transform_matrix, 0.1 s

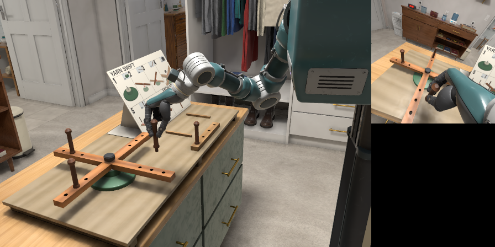R 461 -72 210, 11 31 -94, 96 -28 2, 5, tips 15 34 124, 24 53 125, 6 56 125, -10 40 61, -20 38 55. Base. Camera 169 756 619, 22 -89 -40, -98 -22 -4
matrix: 0.259 0.960 0.107 0.461 0.908 -0.280 0.311 -0.072 0.329 0.016 -0.944 0.210; gripper: 0.005; thumb: 0.015 0.034 0.124; index: 0.024 0.053 0.125; middle: 0.006 0.056 0.125; ring: -0.010 0.040 0.061; little: -0.020 0.038 0.055
base: 0.000 0.000 0.000

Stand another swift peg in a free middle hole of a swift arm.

matrix: 0.232 0.968 0.096 0.466 0.917 -0.250 0.310 -0.049 0.324 0.016 -0.946 0.192; gripper: 0.000; thumb: 0.016 0.047 0.119; index: 0.022 0.047 0.123; middle: 0.006 0.049 0.122
